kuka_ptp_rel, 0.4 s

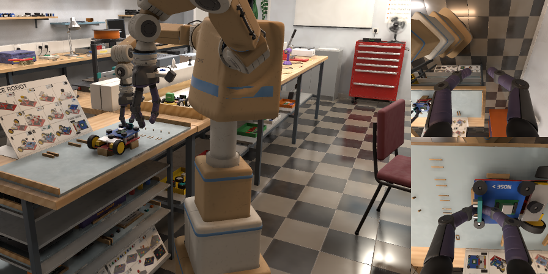R joints 94 54 -114 112 -70 -5 99, 329 -354 95, -2 -1 -100, 67 74 -2, 2, tips 0 -10 145, 0 9 144. L joints 141 46 -123 128 -74 30 37, 308 308 301, 0 -1 -100, 63 78 0, 31, tips 0 24 146, 0 -23 147. Torso joints 609. Base. Camera 398 1304 588, -23 -92 -32, -97 24 2

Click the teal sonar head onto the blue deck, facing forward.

R: PTP_REL {A1 -0.59, A2 -0.10, A3 -0.13, A4 -0.29, A5 0.47, A6 -0.44, A7 -0.21}
R: GRIP(0.0)
R: SET_index({index_x 0.0, index_y -0.3, index_z -1.3})
L: GRIP(30.9)
